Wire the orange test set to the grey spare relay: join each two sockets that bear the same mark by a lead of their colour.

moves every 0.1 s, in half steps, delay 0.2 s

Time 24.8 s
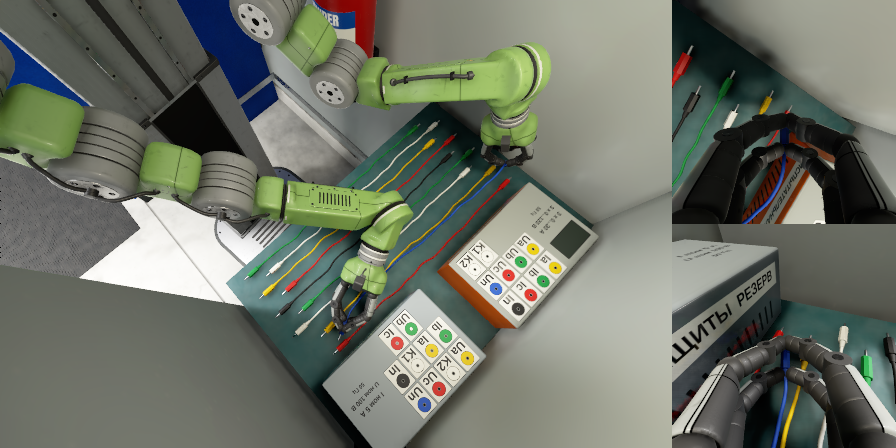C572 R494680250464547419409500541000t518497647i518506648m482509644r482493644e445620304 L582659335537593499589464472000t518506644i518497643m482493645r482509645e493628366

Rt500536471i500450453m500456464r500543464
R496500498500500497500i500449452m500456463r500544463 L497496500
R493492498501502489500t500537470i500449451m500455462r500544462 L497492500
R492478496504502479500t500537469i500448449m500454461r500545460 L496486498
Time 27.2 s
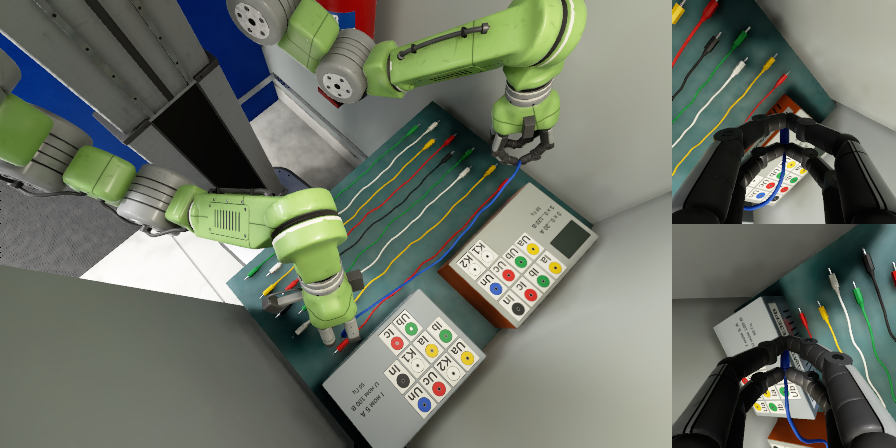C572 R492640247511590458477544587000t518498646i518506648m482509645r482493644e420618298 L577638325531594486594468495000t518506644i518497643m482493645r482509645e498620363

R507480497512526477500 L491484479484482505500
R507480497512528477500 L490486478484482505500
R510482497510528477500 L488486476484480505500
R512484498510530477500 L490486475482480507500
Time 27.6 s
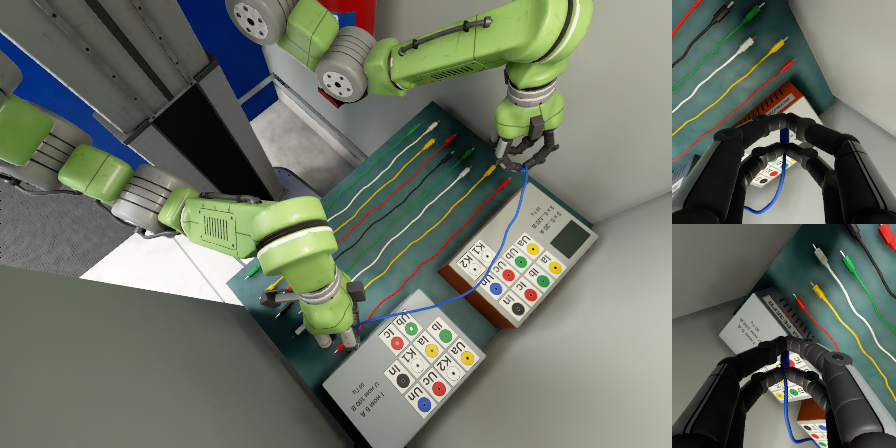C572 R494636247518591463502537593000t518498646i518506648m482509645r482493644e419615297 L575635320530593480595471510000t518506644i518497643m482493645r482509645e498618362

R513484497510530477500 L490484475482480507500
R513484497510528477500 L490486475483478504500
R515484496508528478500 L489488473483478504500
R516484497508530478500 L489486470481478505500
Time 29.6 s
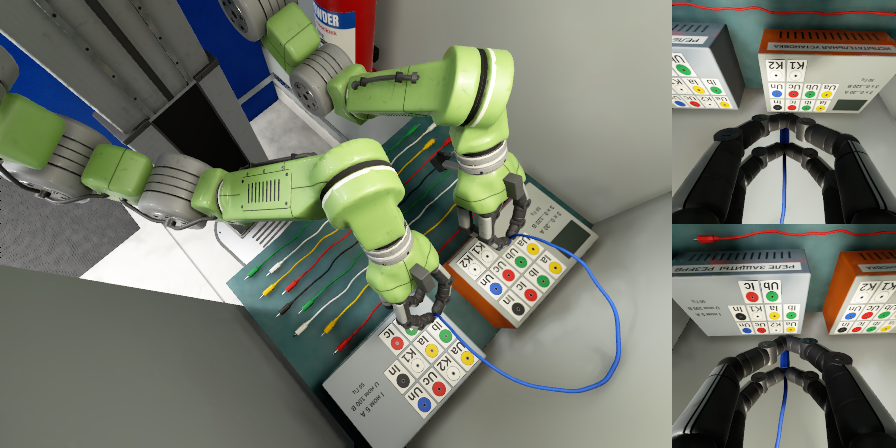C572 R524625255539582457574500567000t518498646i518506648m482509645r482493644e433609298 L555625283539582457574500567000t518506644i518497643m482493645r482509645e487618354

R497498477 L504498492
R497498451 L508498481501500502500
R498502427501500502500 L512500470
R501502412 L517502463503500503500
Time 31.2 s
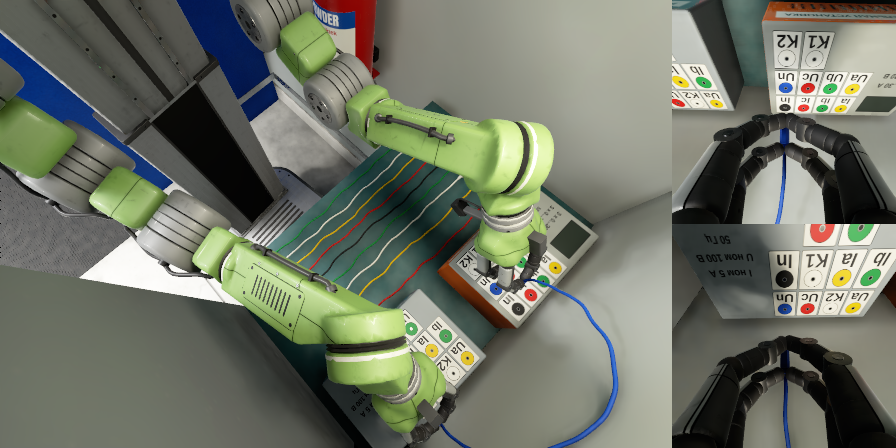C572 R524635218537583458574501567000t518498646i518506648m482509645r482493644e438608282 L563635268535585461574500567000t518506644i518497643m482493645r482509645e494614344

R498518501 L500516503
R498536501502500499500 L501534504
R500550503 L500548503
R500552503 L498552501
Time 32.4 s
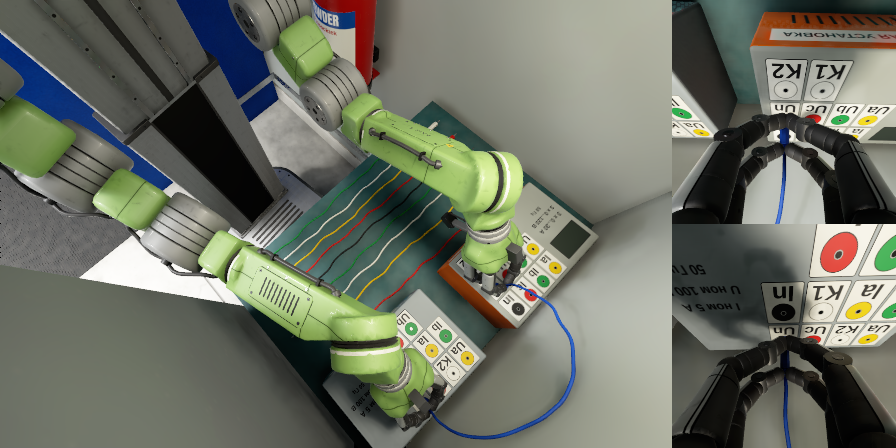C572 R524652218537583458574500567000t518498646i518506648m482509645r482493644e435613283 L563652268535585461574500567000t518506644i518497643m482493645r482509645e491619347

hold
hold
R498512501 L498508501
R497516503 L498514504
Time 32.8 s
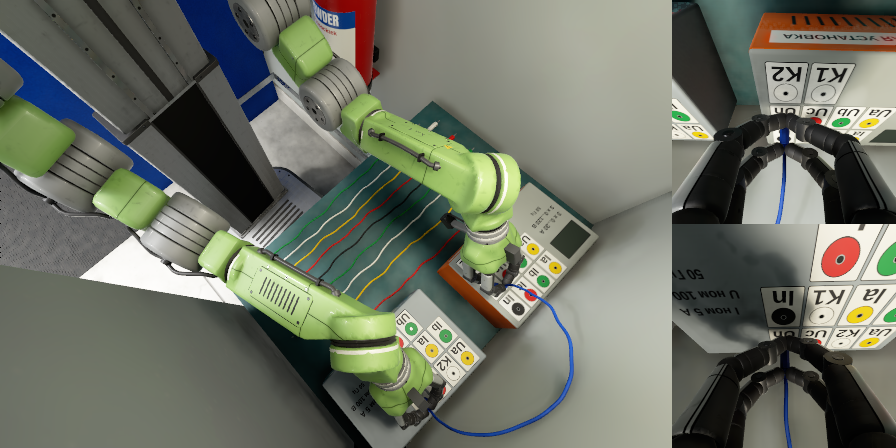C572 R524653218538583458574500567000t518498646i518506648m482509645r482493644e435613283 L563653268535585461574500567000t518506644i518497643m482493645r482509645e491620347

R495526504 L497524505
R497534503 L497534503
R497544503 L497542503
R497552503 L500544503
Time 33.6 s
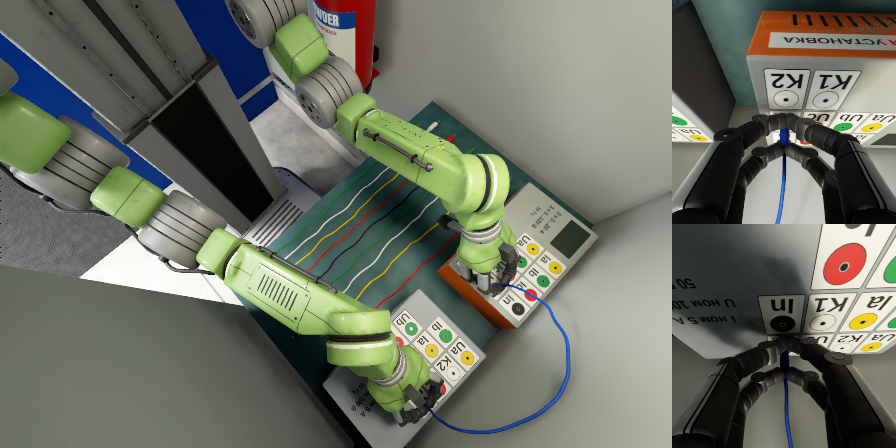C572 R524655218540581457574499567000t518498646i518506647m482509645r482492644e435615283 L563655268538583458574500567000t518506644i518497643m482493645r482509645e490621348

R498502501 L500500500
R498502501 L498500501
hold
hold
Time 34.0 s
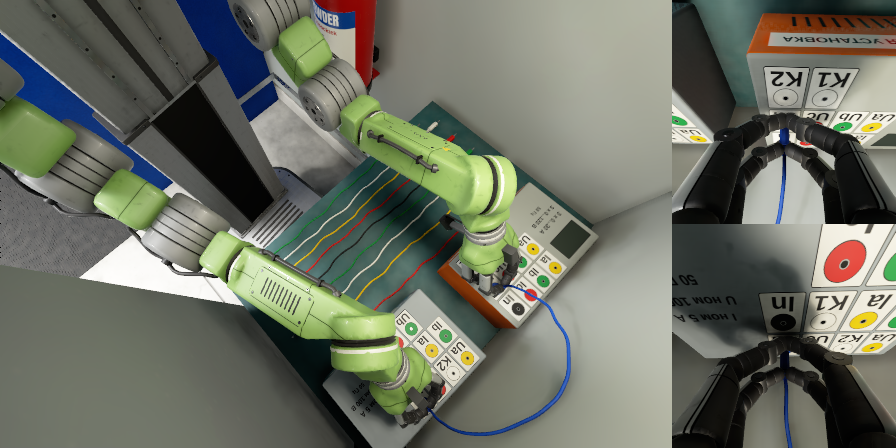C572 R524655218538583458574500567000t518498646i518506647m482509645r482493644e435614283 L563654268536585461574500567000t518506644i518497643m482493645r482509645e490621348

hold
Rt500532474i500452457m500458466r500542466 Lt500471479i500539467m500544463r500456464
Rt500514490i500474482m500477487r500523487 Lt500487492i500519488m500524485r500475485
Rt500493499i500501497m500499500r500499500 Lt500504501i500495501m500499499r500499499
Rt500488501i500509499m500506502r500493502 Lt500508502i500488503m500492501r500506501
Rt500490501m500507502r500491502 Lm500491501r500507501
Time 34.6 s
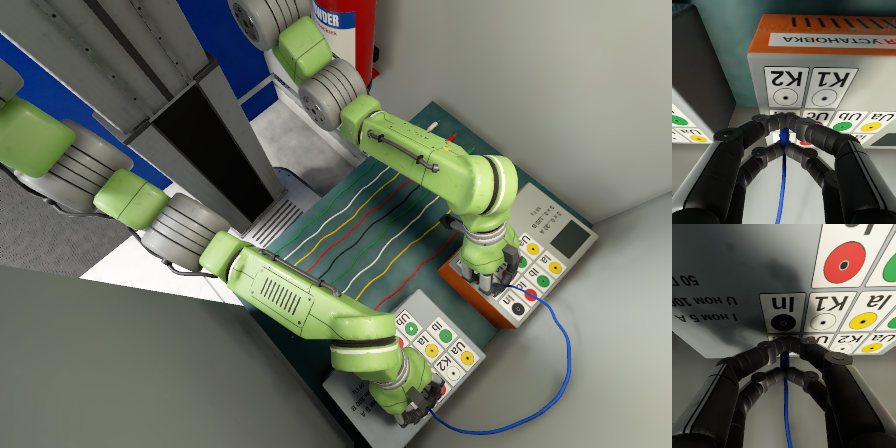C572 R524655218538583458574500567000t518497646i518506647m482509645r482493645e435614283 L563654268535585461574500567000t518506644i518497643m482493646r482509645e491620348

Rm500508502r500491502 Lm500491502r500508502
Ri500503501m500504501r500496501 L500498500m500496501r500504501
R497498500i500502501m500501500r500500501 Lm500500501r500500501
R497480500500498500500t500498501m500499500r500502500 L498478501500502500500m500501500r500499500
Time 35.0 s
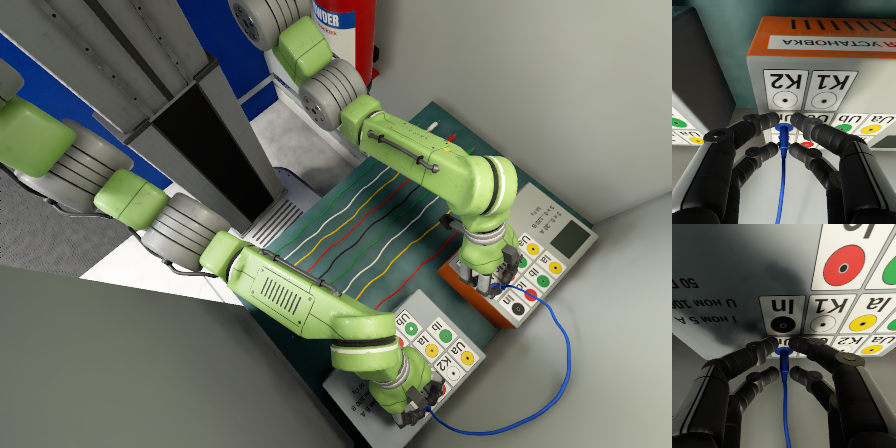C572 R524655218537583459574500567010t518487646i518513646m482514646r482485646e435614283 L563655268535585461574500567011t518514646i518487646m482485646r482515646e491620348

R498454501500496503500t500498501i500502501r500501500 L497452503503504500500
R497424503499492506500t500499500 L498426504506506498500t500501500
R494404502500488510500i500501500m500501500 L497408505509512498500i500499500r500501499
R490402503500484516500m500501500 L496402508514518499500t500501500m500499500r500501500
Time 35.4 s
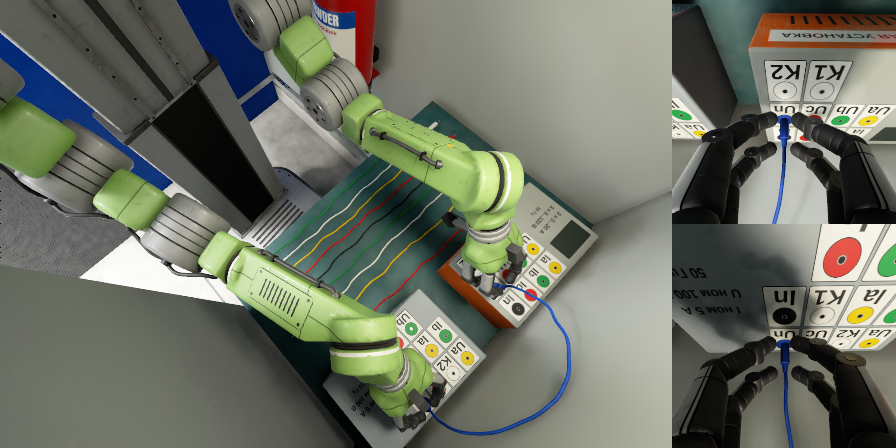C572 R524651218537583459573501568014t518485647i518515647m482515647r482485647e435613283 L563650268534586461575499566013t518514646i518486646m482485647r482515647e491619347

R487412506499478521500t500499500i500501500r500499500 L494412512519524498500t500501500i500498500
R480440516498474523500m500501500r500498500 L492442522520528496500t500502500m500498500r500501500
R472470526498472523500i500501500 L490472532522528495500r500501500
R456494541498472523500t500498500i500502500m500502500r500498500 L484492547523528494500t500502500i500498500m500498500r500502500
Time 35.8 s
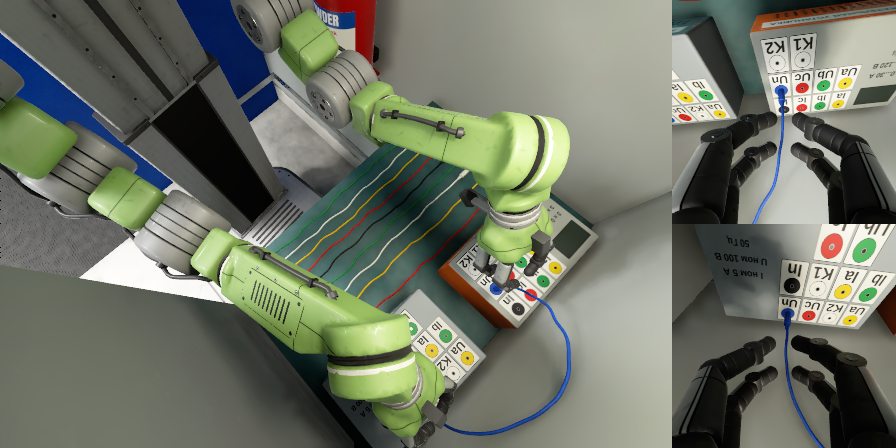C572 R522632219533587463564508576015t518484646i518516647m482516647r482485647e439604280 L562631270532588465583492555015t518515646i518485646m482484647r482516647e496610342

R445496553498474523500t500499500i500501500m500501500r500499500 L480496558523530494500
R438498563498476523500t500497500i500503500m500503500r500497500 L477500567523530494500t500503500i500497500m500497500r500503500
R433500567495474522500t500499500i500501500m500501500r500499500 L476500571523528494500t500501500i500498500m500499500r500501500e486516524
R432502568495474522500t500497500i500504500m500504500r500497500 L477502573522528492500t500503500i500497500m500497500r500503500e485520525
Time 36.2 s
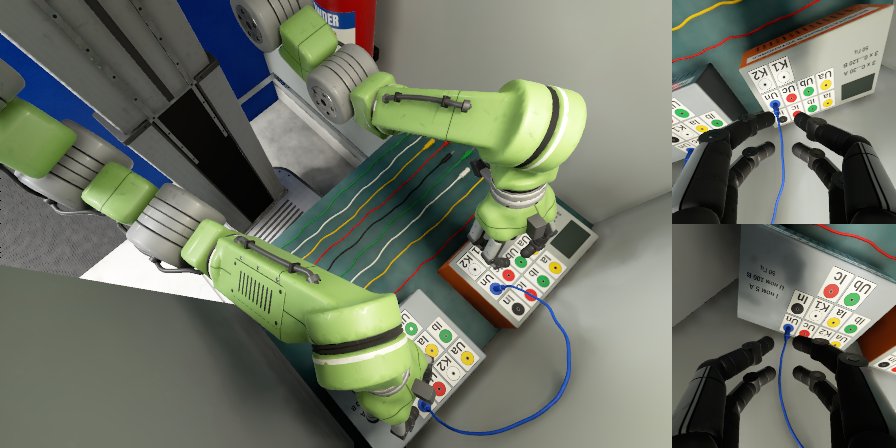C572 R514628227526591467545519587018t518483647i518517647m482517647r482483647e436603283 L560628279529592474592481534019t518518646i518483646m482483647r482517647e495609344

R434504564495474525500t500499500i500501500m500501500r500499500e464516535 L481502572522528492500t500501500m500499500r500502500
R442504555496472527500t500497500i500503500m500503500r500497500 L486504565522526492500t500502500i500497500m500497500r500503500
R451506545494472528500 L493506558522522492500i500498500
R464508532493474526500 L501508546518520493500
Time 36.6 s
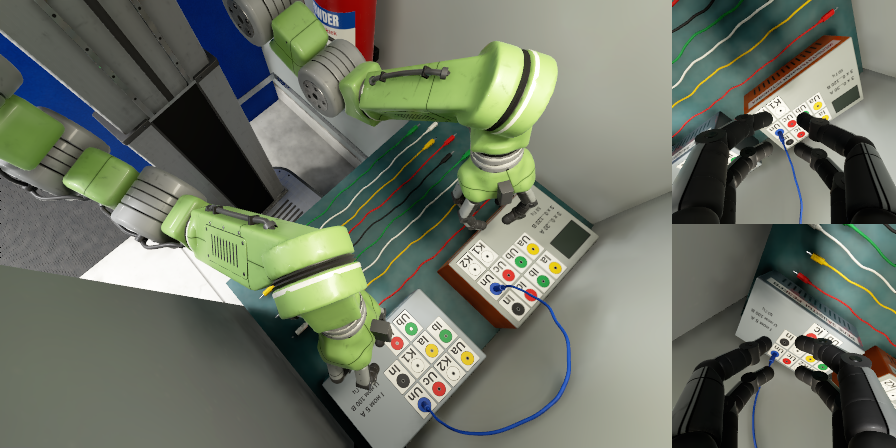C572 R500628241517593467524529593024t518480647i518520647m482520647r482480647e427606291 L555628294530594482595472511024t518520646i518480646m482480647r482520647e491612350

R478514518493474526500 L509510534516518495500t500501500
R486524509493474526500 L516516529516516495500e498506507
R491534505493476526500 L517518527515514493500
R491546505490476526500 L514524527515514493500
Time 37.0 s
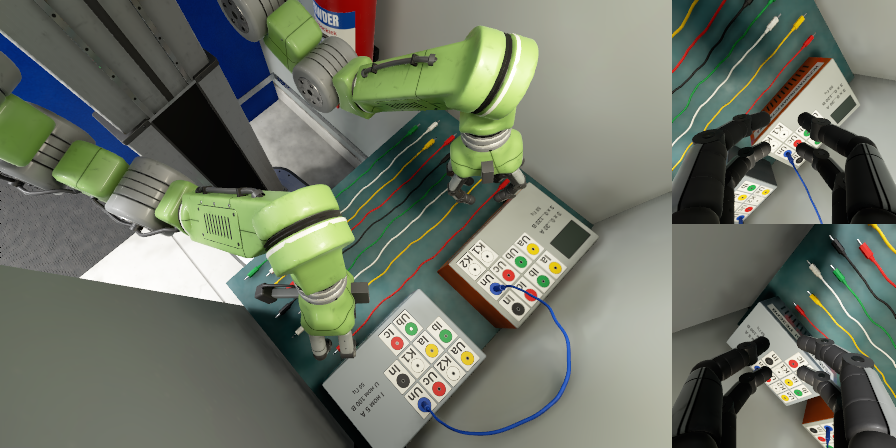C572 R492630247507593464499536593027t518478647i518521647m482522647r482478647e424607295 L555630304532594490594467491027t518521646i518478646m482478647r482522647e489615354

R492554506489476527500 L514530527514514491500
R492560506489476527500 L514536527512514493500
R494562505490478526500 L514538527513514494500
R495562504490480529500 L515540524513512494500
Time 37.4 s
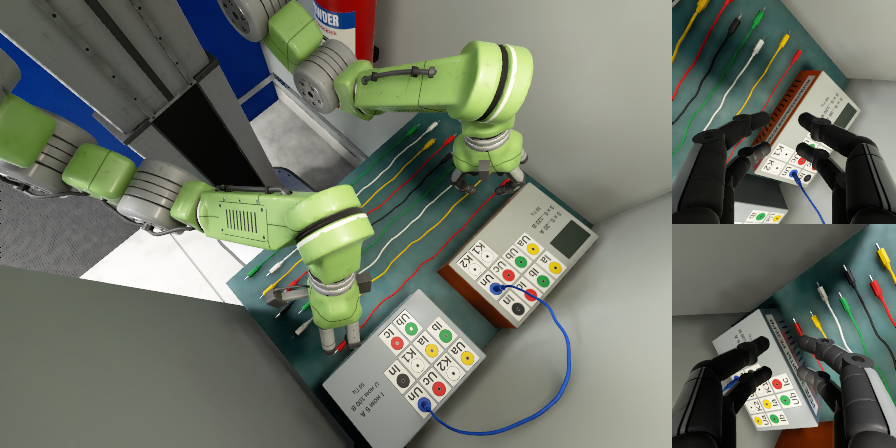C572 R490639248495591458475539588027t518478647i518522647m482522647r482478647e425611297 L559635310537593496590464477028t518522646i518478646m482478647r482522647e488618356

R497560505488480530500 L515542521512512493500
R495552507488482530500 L514542520511510494500
R491544508488484530500 L509540518511508494500
R489536509490486532500 L507536515509508495500
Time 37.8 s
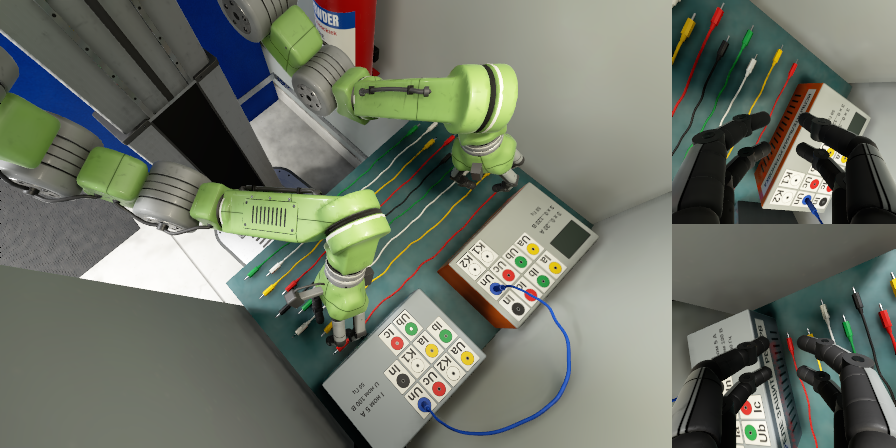C572 R489653249483585450453538580027t518478647i518522647m482522647r482478647e426617299 L563644315540591501586463465028t518522646i518478646m482478647r482522647e486624359

R489532509490486532500 L506532513507506497500
R491528508491488533500 L507526512505504496500
R489528506491492533500 L505524509505504496500
R491528508492492535500 L503520507504504499500
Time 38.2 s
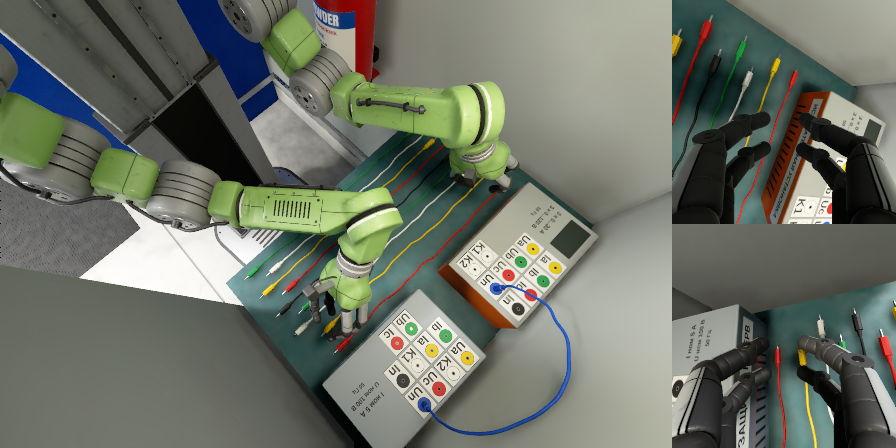C572 R487661250470575441436531571027t518478647i518522647m482522647r482478647e430619301 L566652319543590505583463458028t518522646i518478646m482478647r482522647e484627361

R489530506492494535500 L502516506503504497500
R492530506495496535500 L501510504
R494528505495496535500
R495524504498496530500
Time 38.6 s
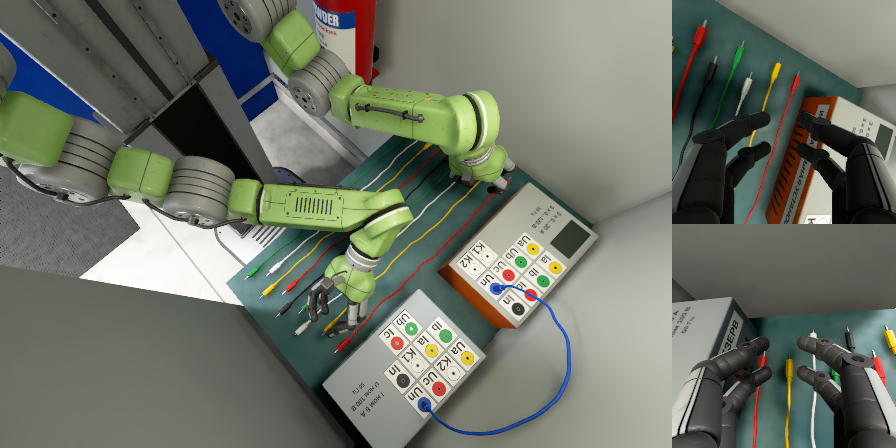C572 R485667251456561434426517565027t518478647i518522647m482522647r482478647e436618302 L567657321545589507581463455028t518522646i518478646m482478647r482522647e483629362

R495518504499498521500
R497510503499500511500
hold
hold
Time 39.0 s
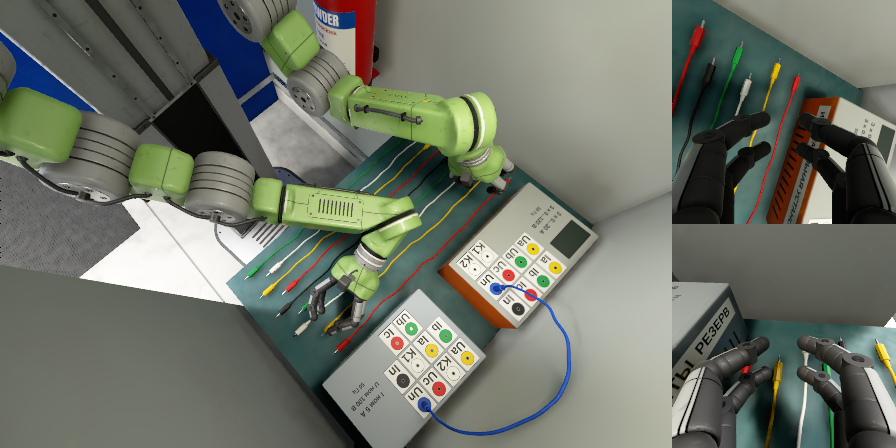C572 R484672252445548432423501563027t518478647i518522647m482522647r482478647e446616302 L567658321545589507580462454028t518522646i518478646m482478647r482522647e483629363

hold
hold
R502502496500496500500t500501500i500498500m500499500r500502500
R507506492500492500500t500505500i500494500m500495500r500506500
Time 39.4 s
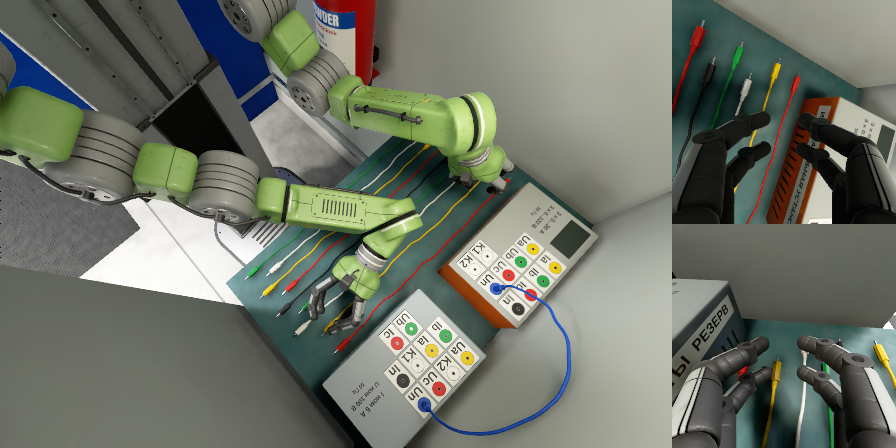C572 R484672252444547432423500563027t518478647i518522647m482522647r482478647e447615302 L567657321545589507580462454028t518522646i518478646m482478647r482522647e483629363

R508512491500492500500
R508518494500492500500t500505500i500495500m500495500r500506500
R503524497t500504499i500493498m500494498r500507498
R500526500502498499500t500513495i500481492m500481493r500519492
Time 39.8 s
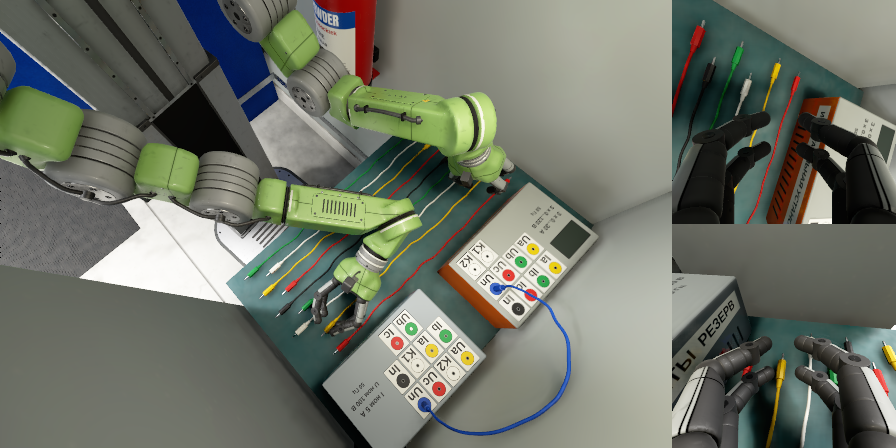C572 R485674250447547429420500560020t518482647i518517647m482518647r482482647e447616302 L567658321545589507581462454028t518522646i518478646m482478647r482522647e483629363

R499520498t500503499i500495498m500496498r500505498
R497512500t500498502i500505502m500503502r500495502
R496510501t500495503i500510504m500507503r500491504
Rt500499501i500502502m500502502r500494502
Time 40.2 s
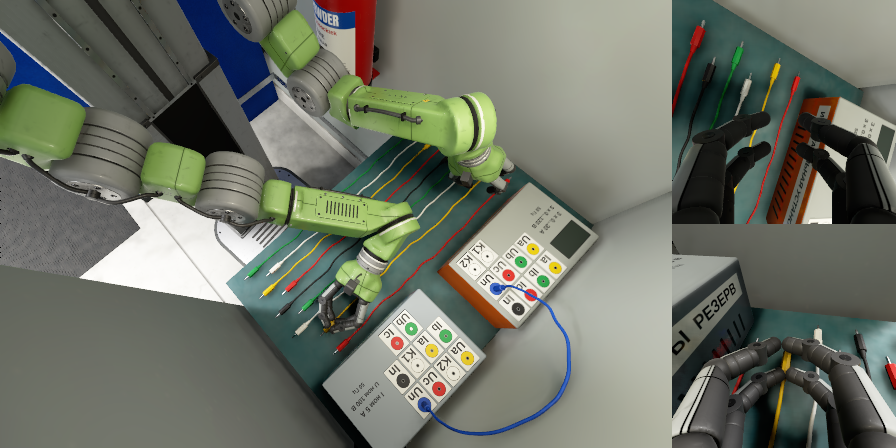C572 R487679250448547429419500559000t518491644i518505643m482509644r482493643e449616301 L567657321545589507581462454028t518522646i518478646m482478647r482522647e483629363

Rt500505500i500497501m500498501r500497501
Rm500497501
Rt500505500i500495500m500497501
Rt500505500i500494500m500496501
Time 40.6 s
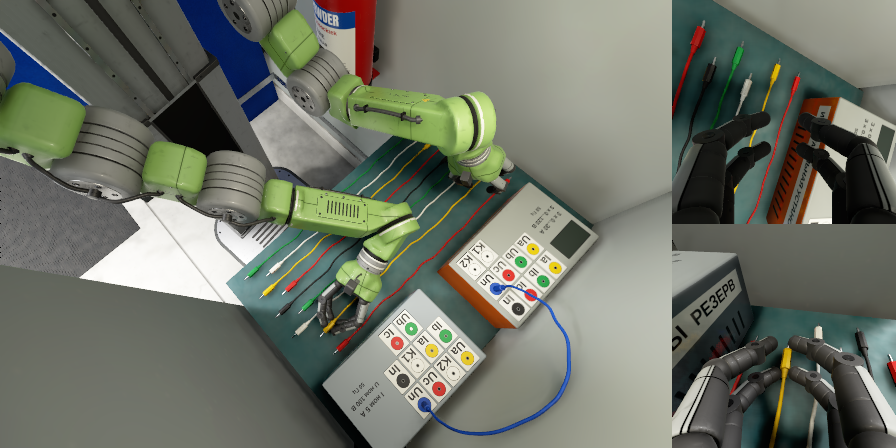C572 R486680250448547428419500558008t518488647i518512647m482512646r482488646e450616301 L567657321545589507580462454028t518522646i518478646m482478647r482522647e483629363

Rt500505500m500495500
Rm500494500
Rt500502499i500497499m500497499r500501500
Rt500505498i500492497m500493497r500506499
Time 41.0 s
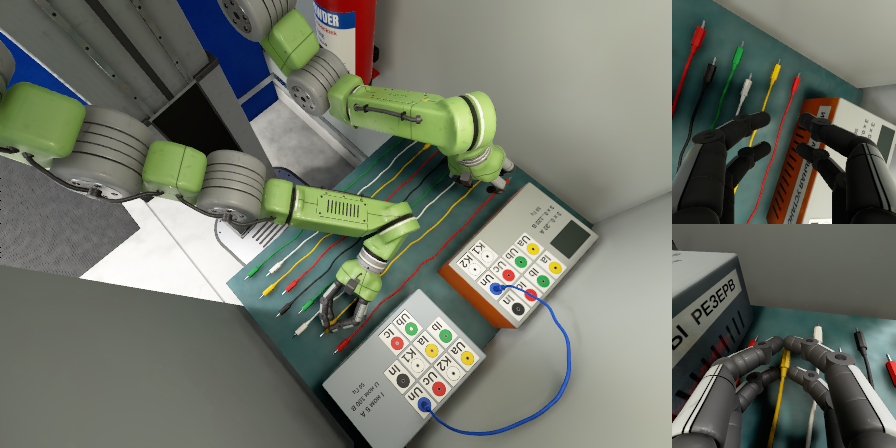C572 R487679250448547429419499558000t518493647i518507647m482510647r482487646e450616301 L567657321545589507581462454028t518522646i518478646m482478647r482522647e483629362

Rm500493497
Ri500492497
Rt500511494i500483491m500484493r500513494
Rt500526483i500463473m500464476r500534478
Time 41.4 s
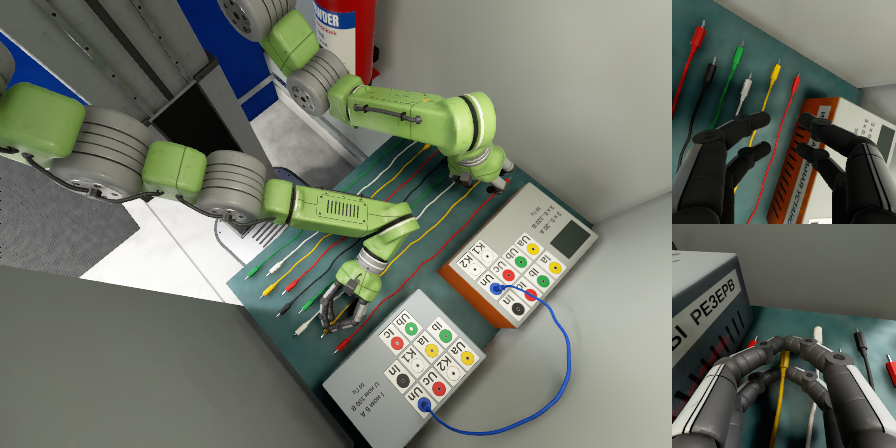C572 R486679250448547429419499558000t518494647i518506647m482509647r482489646e450616301 L567657321545589507580462454028t518522646i518478646m482478647r482522647e483629362

Rt500538470i500450452m500451455r500547459
Rt500538468i500449448m500450452r500548456
Rt500537469i500449449
R496498498501500494500
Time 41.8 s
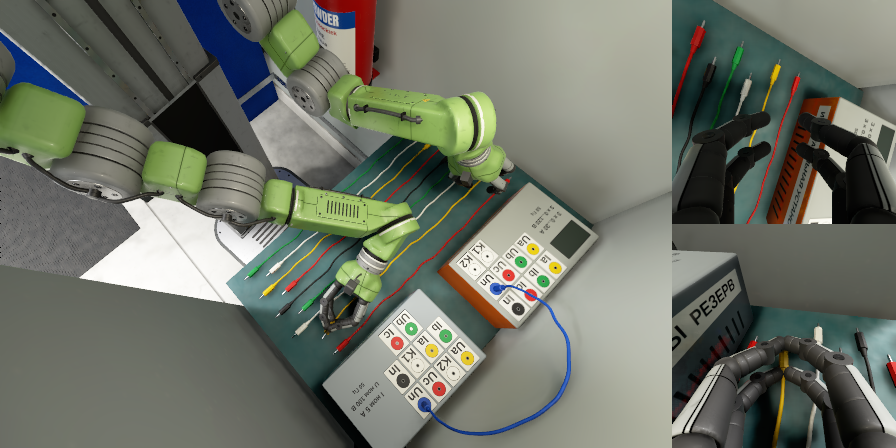C572 R486680250448547429419499558000t518496646i518505647m482507646r482491645e450616301 L567657321545589507580462454028t518522646i518478646m482478647r482522647e483629362

R495488497501500486500t500536470
R491474495501502476500
R488464494503504469500
R485462494505506465500
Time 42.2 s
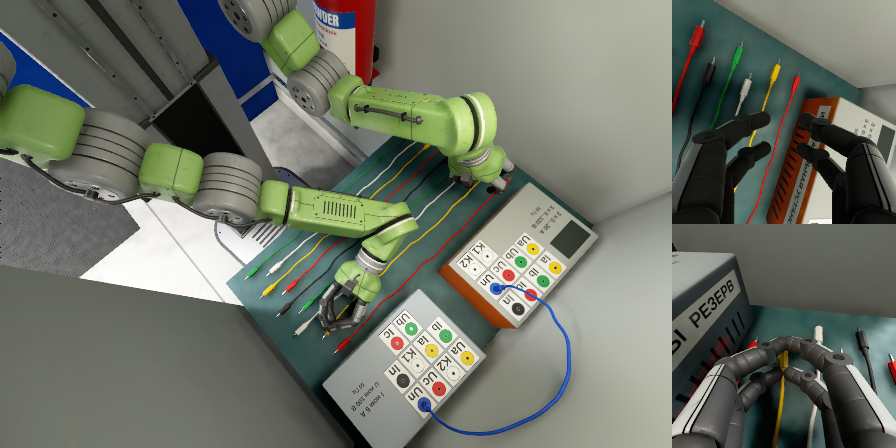C572 R486679250450550429419503558000t518497645i518506647m482506646r482491645e446617301 L568658321545589507581462454028t518522646i518478646m482478647r482522647e483629362

R484464493507506464500
R485468491508508465500e448516496
R488470489509508467500
R488470489510510468500 L498502501507504497500
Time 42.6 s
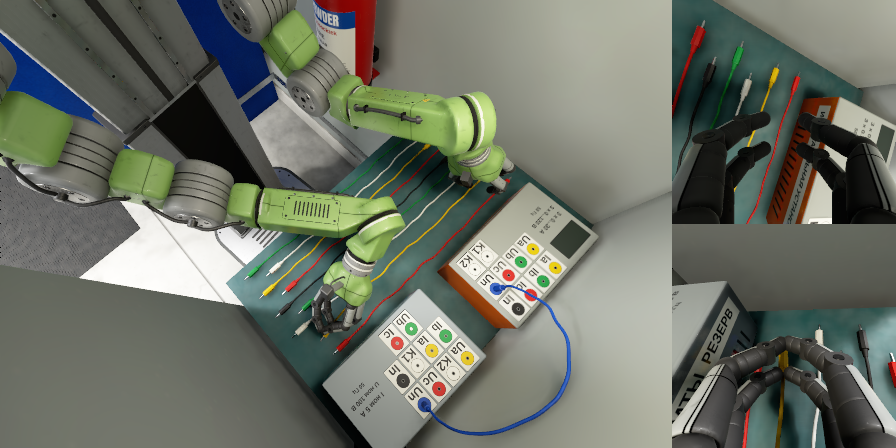C572 R484672249462564433424520562000t518497645i518506647m482506646r482491645e432621301 L567657321545589507581462454028t518522646i518478646m482478647r482522647e483629363

R488472489510512471500 L497506503516512492500
R487476490511512473500 L495510504524516488500
R486478489511514473500 L495512507527518486500
R487478487513516471500 L495512507529518484500
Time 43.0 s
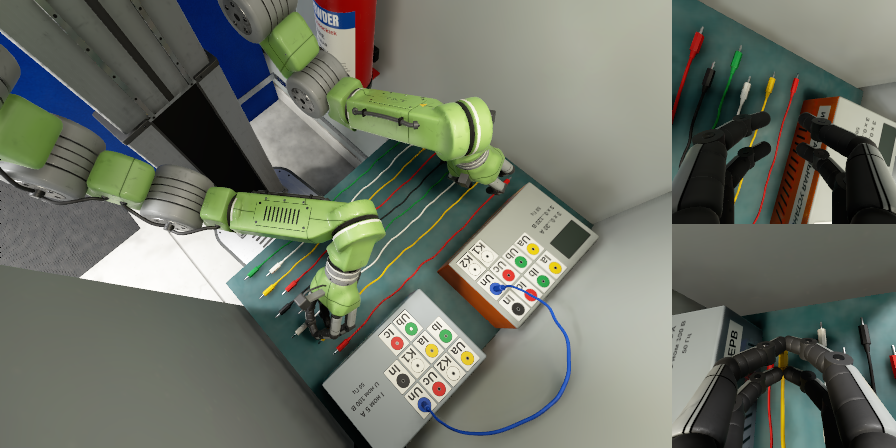C572 R482666246474576440435532569000t518497645i518506647m482506646r482491645e423623300 L567658321548587510578463449028t518522646i518478646m482478647r482522647e482630362

R487480487513518471500 L495516507529516484500
R488482489511520473500 L495516507527512486500
R488484489511522473500 L494518505526510487500
R488484489513524474500 L494518505527508489500
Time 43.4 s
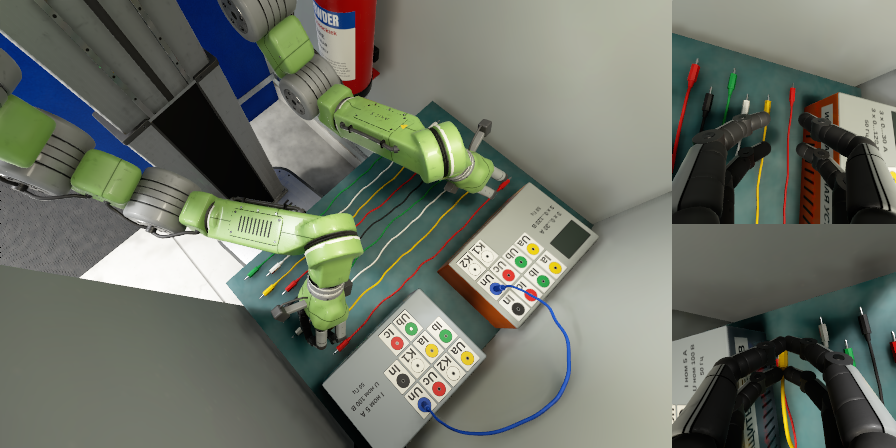C572 R480662244485585450451537578000t518497645i518506647m482506646r482491645e417623299 L567661323559578520566468433028t518522646i518478646m482478647r482522647e478632363

R488486489511524476500 L494518505527508489500
R490488490509520480500 L494518505527506489500
R492492493506514488500 L495522507530506489500
R494498499503506495500 L495524507534504491500
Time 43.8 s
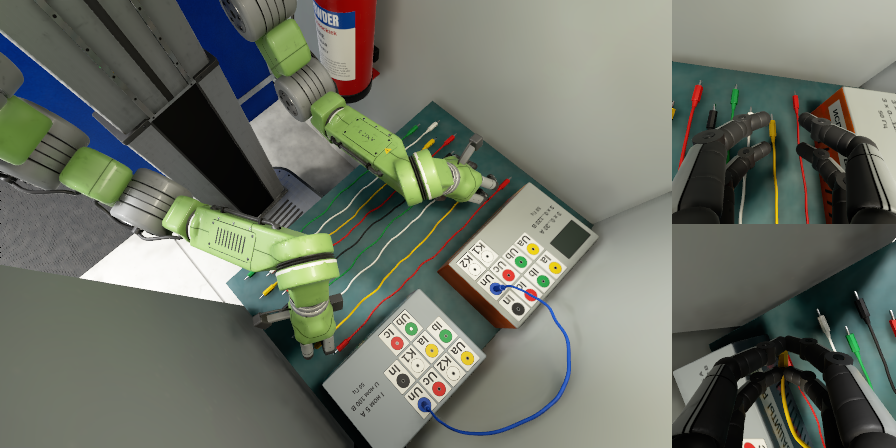C572 R478659242495591460472538588000t518497645i518506647m482506646r482491645e414622298 L566665324567568531559477423028t518522646i518478646m482478647r482522647e476634363

R498498501 L494528505535504492500
L497526505531504493500
L495520504523502494500
L497510503513500497500
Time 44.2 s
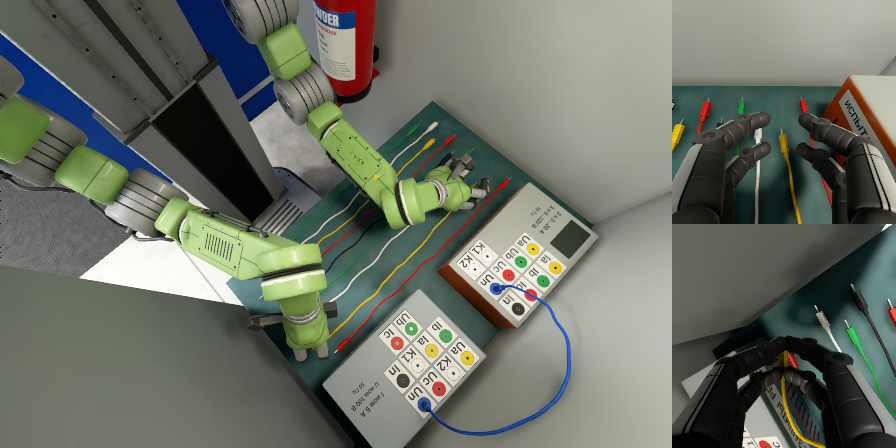C572 R478658241498593463480536591000t518497645i518506647m482506646r482491645e413621298 L566669325572556542556490418028t518522646i518478646m482478647r482522647e475634361

hold
hold
L498498501500500500500
hold
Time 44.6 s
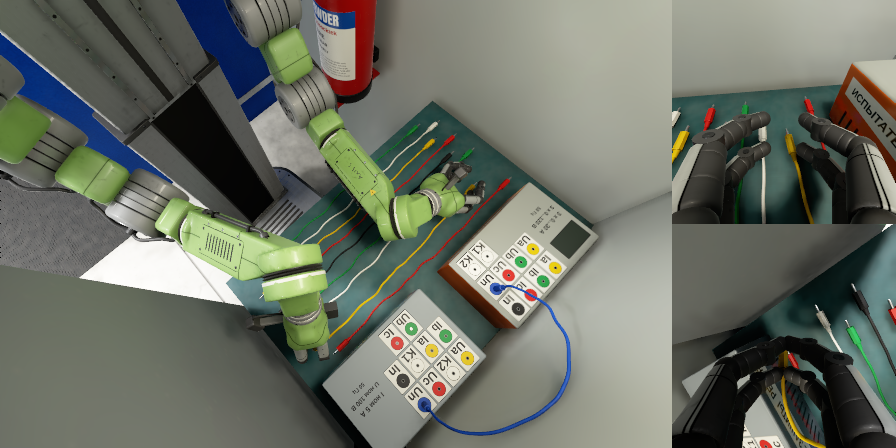C572 R478658241498593463480536591000t518497645i518506647m482506646r482491645e413621298 L565672326574547548555501416028t518522646i518478646m482478647r482522647e476634359

L502500499t500495500i500505500m500506500r500495500
L508504494499496498500
L511510491499492498500t500495500m500506500r500495500
L511516491500490500500t500498500m500502500r500498500
L506522495t500492497i500512496m500513495r500487495
